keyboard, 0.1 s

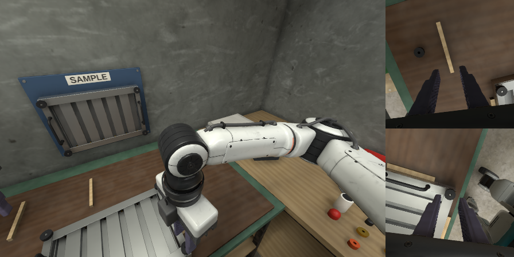R -18 400 174, -1 100 0, 62 0 -78, 34. L -527 403 232, 0 100 -1, 92 0 39, 38. Base. Camera 510, 0 52 86, 100 0 0

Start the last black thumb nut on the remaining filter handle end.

L> a7 w1 q9
